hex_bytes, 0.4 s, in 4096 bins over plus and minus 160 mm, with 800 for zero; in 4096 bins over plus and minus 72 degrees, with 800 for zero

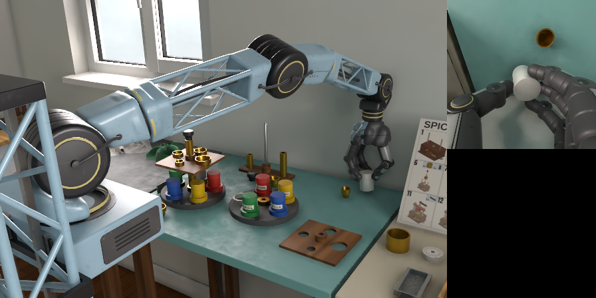R 421 647 1401, 0 100 0, -71 0 70, 36, tips 0 -23 173, 30 18 175, 0 37 179, -30 17 174. Camera 713, -2 36 93, 100 5 0

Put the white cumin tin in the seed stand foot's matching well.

967B317827F380059ADAE80074B86280084781E80083D821800847825
